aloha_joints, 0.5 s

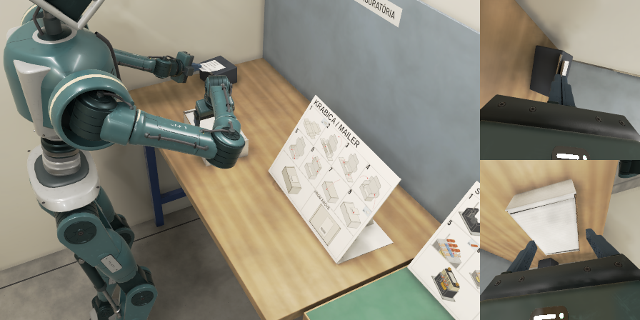R joints 66 20 -84 94 70 -64 -14, 451 48 149, 9 41 -91, -99 8 -6, 96. L joints 20 52 -43 83 -21 -42 -3, 573 475 97, 82 40 -40, 40 8 91, 0. Torso joints 479. Base. Camera -73 -1196 1136, 34 68 -65, 90 -44 1
[0.344, 0.916, -0.746, 1.445, -0.359, -0.739, -0.049, 0.00, 1.151, 0.357, -1.471, 1.636, 1.218, -1.109, -0.250, 0.87, 0.479, 0.000, 0.000, 0.000]

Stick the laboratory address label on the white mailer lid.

[0.118, 0.981, -0.677, 1.822, -0.727, -0.964, 0.199, 0.00, 1.179, 0.689, -1.417, 1.698, 1.429, -1.104, -0.555, 0.87, 0.479, 0.000, 0.000, 0.000]
